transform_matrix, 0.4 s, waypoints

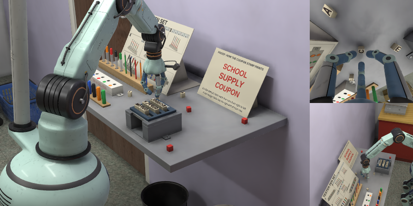R 494 282 48, 0 0 -100, -98 -20 0, 28, tips 0 -22 146, 19 11 147, -19 11 147. Base. Camera -531 -1244 868, 50 75 -43, 82 -57 -4
matrix: 0.205 -0.979 -0.003 0.494 -0.979 -0.205 0.000 0.282 0.000 0.003 -1.000 0.048; gripper: 0.028; thumb: 0.000 -0.022 0.146; index: 0.019 0.011 0.147; middle: -0.019 0.011 0.147
base: 0.000 0.000 0.000

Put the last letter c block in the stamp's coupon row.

matrix: 0.218 -0.976 -0.002 0.493 -0.976 -0.218 -0.004 0.283 0.003 0.002 -1.000 0.026; gripper: 0.027; index: 0.020 0.012 0.147
